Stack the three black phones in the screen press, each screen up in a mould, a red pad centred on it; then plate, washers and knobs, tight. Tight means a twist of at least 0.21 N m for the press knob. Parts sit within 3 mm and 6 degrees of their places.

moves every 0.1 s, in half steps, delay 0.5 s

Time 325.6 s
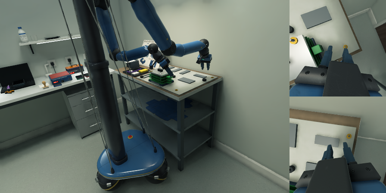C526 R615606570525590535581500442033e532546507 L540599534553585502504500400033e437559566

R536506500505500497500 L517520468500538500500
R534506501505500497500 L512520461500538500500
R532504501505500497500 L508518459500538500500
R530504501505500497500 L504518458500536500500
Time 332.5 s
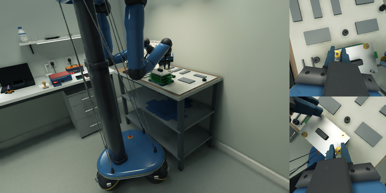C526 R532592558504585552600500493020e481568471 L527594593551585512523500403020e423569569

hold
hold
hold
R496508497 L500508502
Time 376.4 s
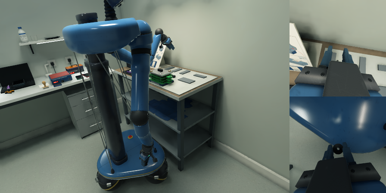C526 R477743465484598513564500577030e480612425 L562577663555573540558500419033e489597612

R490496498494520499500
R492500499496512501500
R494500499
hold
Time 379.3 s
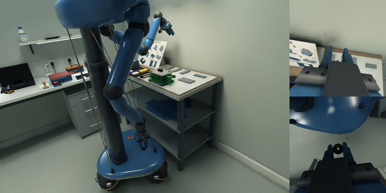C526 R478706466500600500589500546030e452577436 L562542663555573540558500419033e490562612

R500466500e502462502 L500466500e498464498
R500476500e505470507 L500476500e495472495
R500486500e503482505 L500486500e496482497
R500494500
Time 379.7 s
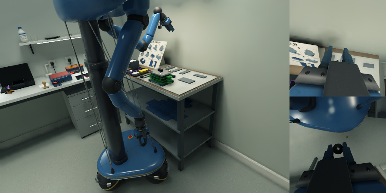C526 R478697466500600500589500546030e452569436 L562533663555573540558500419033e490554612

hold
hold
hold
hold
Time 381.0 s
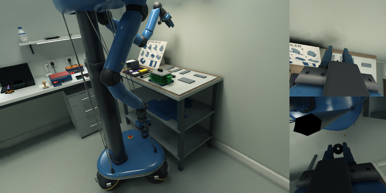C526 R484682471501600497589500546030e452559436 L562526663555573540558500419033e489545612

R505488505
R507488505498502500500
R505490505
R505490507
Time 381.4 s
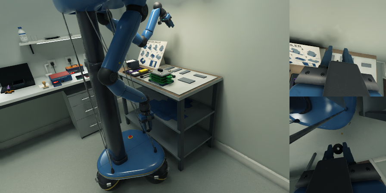C526 R489675475503600495589500545030e449559438 L562526663555573540558500419033e489545612

R505488507e476498525
R505488505e473498530
R507490505500502500500e480500523
R507490505e524500473
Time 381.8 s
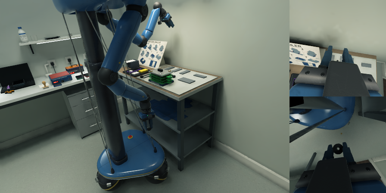C526 R490673476503600494590500544030e449558438 L562526663555573540558500419033e489545612

R508488503e577500421
R508488503500500500500e612500406
R507488505498502500500e617502425
R512470514498504500500e533500481
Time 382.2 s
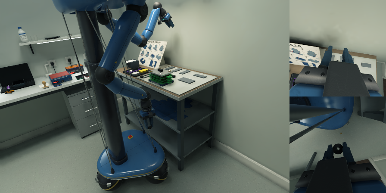C526 R491670477503600494590500544030e444558443 L562525663555573540558500419033e489545612

R518448527500508500500e447498528
R521434532500512500500
R525422536500516500500
R526414540502522500500
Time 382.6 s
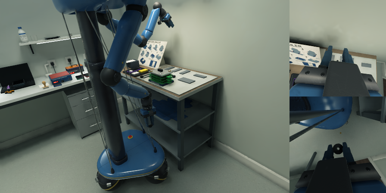C526 R493668479503600494590500543030e457558431 L562526663555573540558500419033e489545612

R529410545504526501500
R529412549506528503500
R528414555508528503500
R529416563510528502500
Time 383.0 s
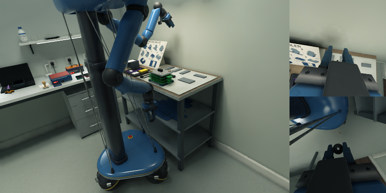C526 R497658483503600493593500538030e454558432 L562526663555573540558500419033e489545612

R532420570514528500500
R537428575518528501500
R546444580520528501500
R556460584522528499500
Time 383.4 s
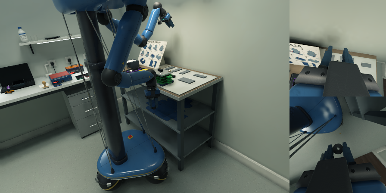C526 R503638493501600496598500520030e454560435 L562526663555573540558500419033e489545612

R564472583525528496500
R573476580527528494500
R580478573527526494500
R587478564526524492500
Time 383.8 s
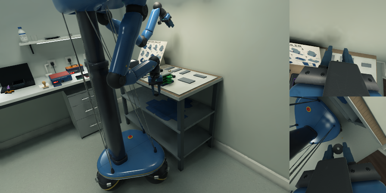C526 R510621508500600506600500499030e458567443 L562525663555573540558500419033e489545612

R595486551526522492500
R601496538524522492500
R598516521520520491500
R590532508516516490500
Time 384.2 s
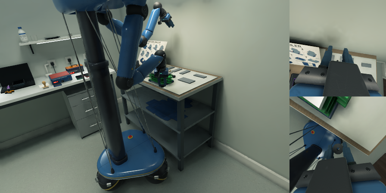C526 R524614526506597523597500477030e466575457 L562526663555573540558500419033e489545612

R567534498511510492500
R542528492507506495500
R519526495503504496500
R504526499
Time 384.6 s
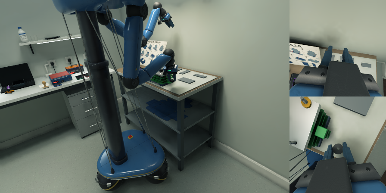C526 R545611537516591539592501460030e473580469 L562526663555573540558500419033e489545612

R498520500
R498512500
R498508500
R498504498500500500516
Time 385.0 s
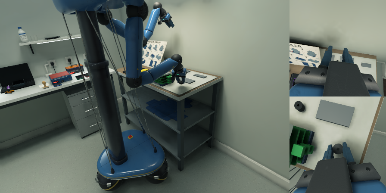C526 R560618538524586546588500453030e476581474 L562526663555573540558500419033e489545612

hold
hold
hold
hold
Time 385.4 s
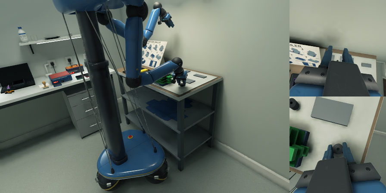C526 R561622538525585545588500452030e476581474 L562526663555573540558500419033e489545612

hold
hold
hold
hold
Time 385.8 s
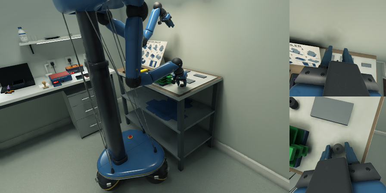C526 R561623537525585545588500452046e475581474 L562526663555573540558500419033e489545612

hold
R504476501 L505480505503500496500
R508452499 L510460512505500495500
R522450489495498503500 L514446516505500493500
R536460475491496505500 L517442519505500491500
R554474452487494506500 L516448517505500493500
R566488427484494510490 L510464512505500495500
R562500413484494510500 L505480505
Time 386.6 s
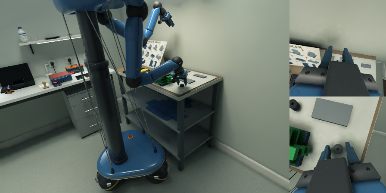C526 R561619538525585546588499452046e476581474 L563523664557572541558500419033e489545612

R551506405485494508500
R542510397487496506500
R535512394487496504500
R527516393490496502500
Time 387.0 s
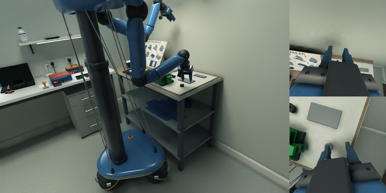C526 R571611529520589540589500455046e485582480 L566511668560567543558500419033e493538615

R519518394490496502500
R507518392490496502500
R497518390491498503500
R484518392493498503500
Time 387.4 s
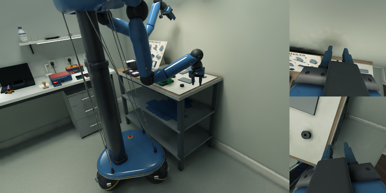C526 R582613508514594532591501458036e497582483 L567510668561566544558500419033e493536616

R474518395494496501500
R463522397494496501500
R459526400493498503500
R452530404493498503500
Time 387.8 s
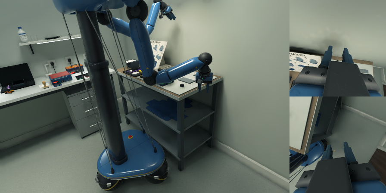C526 R584616484511596526592500461036e502582481 L567510668561566544558500419033e493536616

R448532407494498501500
R443534414496498501500
R441534422496498501500
R450528442
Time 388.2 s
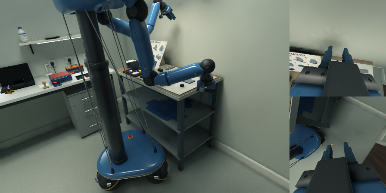C526 R579620464509597523593500463036e501582478 L566510668561566544558500419033e493536616

R465522462
R481512481
hold
hold
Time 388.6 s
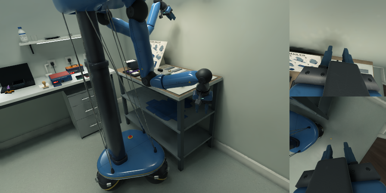C526 R567627442507598520594500465036e499582477 L566510668561566544558500419033e493536616

hold
R500502500 L500502500
R500508500e500508500 L500508500e500510500
R500518500e500520500 L498518500e500520500
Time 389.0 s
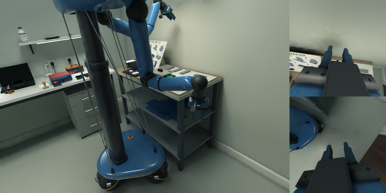C526 R560631435507598519594500465036e497582477 L566510668561566544558500419033e493536616

R500528502e500530500 L500528500e500530500
R500536500e500536500 L500536500e500536500
R500544500e500540500 L500544500e498542500
R500550500e500540500 L500550500e496548497
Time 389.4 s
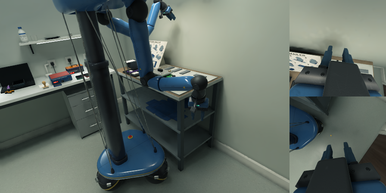C526 R560631435507598519594500465036e497582477 L567510668561566544558500419033e493537616

R500546500e500540500 L500544500e498544498
R500542500e500540500 L500542500e498542500
R500536500e500540500 L498536500e500540500
R500538500e500540500 L498538500e500540500
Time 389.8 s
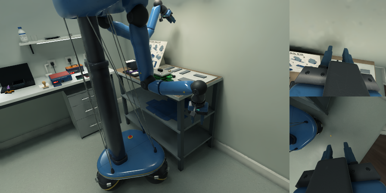C526 R560639435507598519594500465036e497588477 L566518668561566544558500419033e493543616

R500540500e500540500 L500538500e500540500
R500538500e500540500 L500538500e500540500
R500540500e500540500 L500540500e500540500
R500540500e500540500 L500538500e500540500
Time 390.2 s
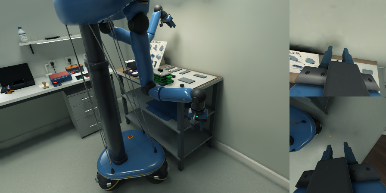C526 R560649435507598519594500465036e497597477 L567528668561566544558500419033e493553615

R498536500e500540500 L500538500e500538500
R498538500e500540500 L500538500e500540500
R500538500e500540500 L498538500e500540500
R500540500e500540500 L498540500e500540500
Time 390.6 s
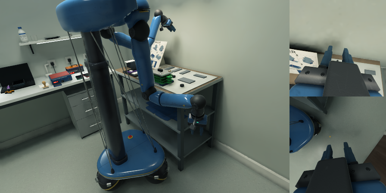C526 R560658435507598519594500465036e497606477 L566536668561566544558500419033e493561615

R500540500e500540500 L500540500e500542500
R500540500e500540500 L500540500e500542500
R500540500e500540500 L500538500e500540500
R500538500e500540500 L500536500e500538500
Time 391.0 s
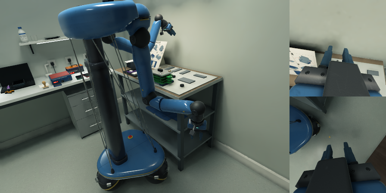C526 R560667435507598519594500465036e497615477 L566545668561566544558500419033e493570615

R500538500e500540500 L500538500e500540500
R500540500e500540500 L500540500e500542500
R500538500e500540500 L500540500e500540500
R500538500e500540500 L500538500e500540500
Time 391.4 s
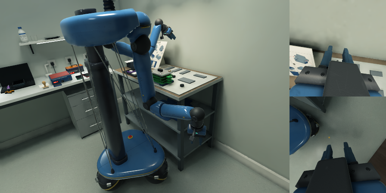C526 R560675435507598519594500465036e497623477 L566554668561566544558500419033e493579615

R500534500e500540498 L500534500e502538500
R500526500e502540498 L498526500e504532503
R500516500e502526498 L498516500e504520503
hold
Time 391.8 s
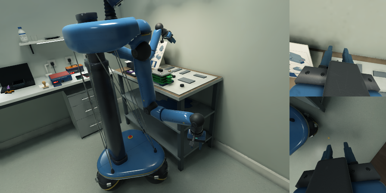C526 R560684435507598519594500465036e497632477 L566563668561566544558500419033e493588615

hold
R487524494 L500476500
R473548490 L502448500500500498500
R461566488 L502424500
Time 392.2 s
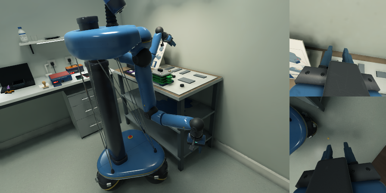C526 R560691435507598519594500465036e497641477 L566569668561566544558500419033e493596616

R452580486 L502410500502500498500
R447586488 L502402500
R447586492 L502402500500500498500
R446586496 L502402502
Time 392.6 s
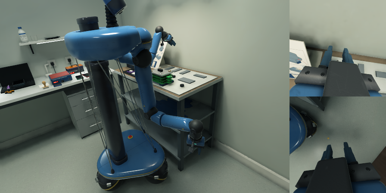C526 R558695434507598519594500465036e497642477 L566566668561566544558500419033e494595616

R448586498 L502402502502500498500
R447586502 L502400500
R446586506 L502400500503500496500
R446586510 L500404502
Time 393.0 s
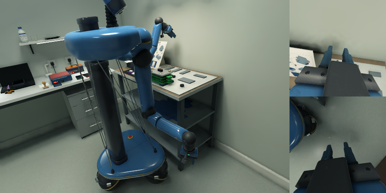C526 R548712432507598519594500465036e493643480 L567547668562565544558500419033e499581620

R447584514 L500410502
R449582518 L502428500
R453578519 L502452500500500498500
R463560517 L500478500
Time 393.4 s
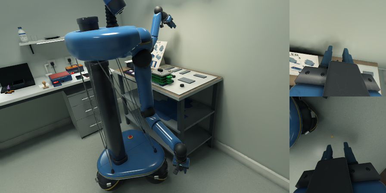C526 R536732432507598519594500465036e492643482 L568525669563564545558501418033e503562622

R474540512 L500494500
R487520506
hold
hold
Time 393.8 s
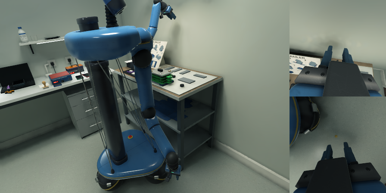C526 R525750435507598519594500465036e492643480 L568507669563563545558500419033e503544623

hold
R500504500e500506500 L500504500
R500514500e500516500 L500514502e500516500
R500524500e500526500 L500524502e500526500
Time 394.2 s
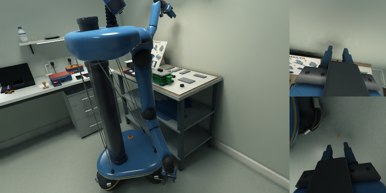C526 R520758437507598519594500465036e494642477 L568506669564563545558500419033e502541622

R500534500e500534500 L500534500e500536500
R500542500e503540496 L500542500e502544500
R500550500e505540491 L500550500e502552500
R500548500e504540490 L500548500e502550500
R500542498e500540498 L500542500e500544500
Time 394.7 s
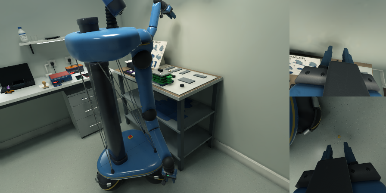C526 R520760437507598519594500465036e494644477 L568508669564562545558500419033e502543622

R500538498e500542502 L498538500e500540498
R500538500e500542502 L498538500e500540498
R500542502e500540500 L500540500e500542498
R500540500e500540500 L500540500e500540498
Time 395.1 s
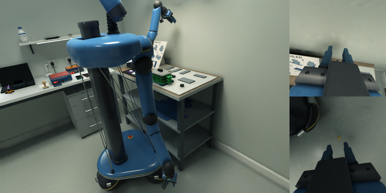C526 R520770438507598519594500465036e494652475 L568518669564562545558500419033e502552623

R500540498e500540500 L500540500e500542498
R500540500e500540498 L500540500e500542498
R500540500e500540500 L500540500e500542498
R500540500e500540500 L500540500e500542498
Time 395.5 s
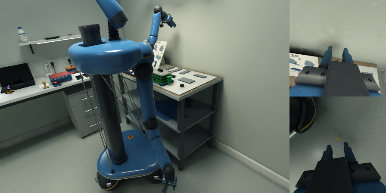C526 R520778437507598519594500465036e494661475 L568526669564562545558500419033e503561623

R500538500e500540502 L500538500e500540498
R500538500e500540502 L498538500e500540498
R500538500e500540502 L498538500e500540500
R500538500e500540502 L500538500e500540498
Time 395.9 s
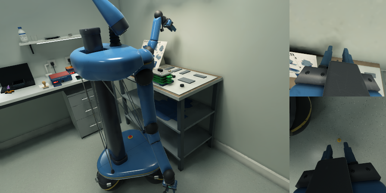C526 R520788437507598519594500465036e494670475 L568536669564562545558500419033e503570623

R500538500e500540500 L500538500e500540498
R500540500e500540500 L500538498e500540498
R500538500e500540502 L500538500e500540498
R500538500e500540500 L500540500e500540500
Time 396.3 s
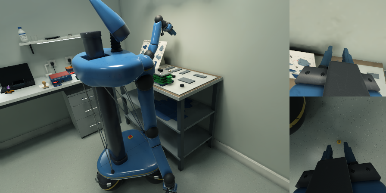C526 R520797437507598519594500465036e494679475 L568545669564562545558500419033e503579623

R500536500e500540502 L500536500e500538500
R500530500e494542511 L500528500e500530498
R500518500e494532513 L500516500e500518498
R500508500 L498506500
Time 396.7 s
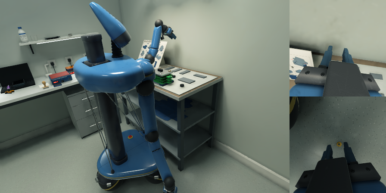C526 R520806437507598519594500465036e494688475 L568554669564562545558500419033e503588623

hold
hold
R500500500
hold
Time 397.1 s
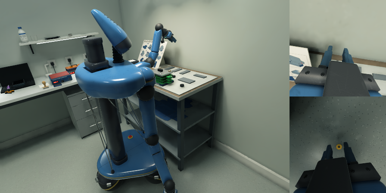C526 R520813437507598519594500465036e494696476 L568561669564562545558500419033e502596623

R500502500
R500516498
R501532496
R499540496
R498536498
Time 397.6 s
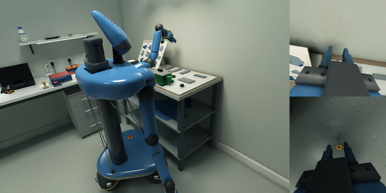C526 R520814437507598519594500465036e494698477 L568561669564562545558500419033e502596623

R500522500
hold
hold
R500500500500498500464
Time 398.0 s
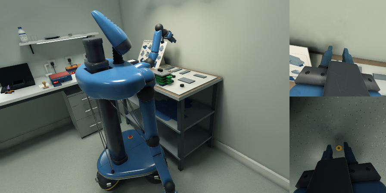C526 R520817437507598519594500465036e496698472 L568561669564562545558500419033e502597623

hold
R500500500500500500500
hold
hold
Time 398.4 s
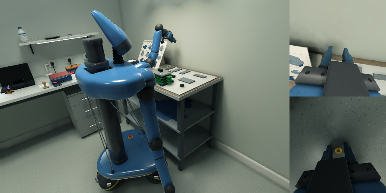C526 R520822437507598519594500465036e500696463 L568561669564562545558500419033e502597623

hold
hold
hold
hold
hold
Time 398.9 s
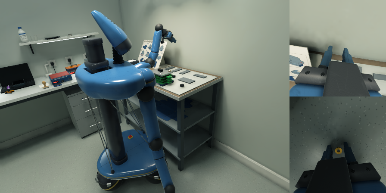C526 R520822437507598519594500466036e500696463 L568561669564562545558500419033e502597623

hold
hold
R500496500 L500498500
R500490500e499492504 L500492500e500494498
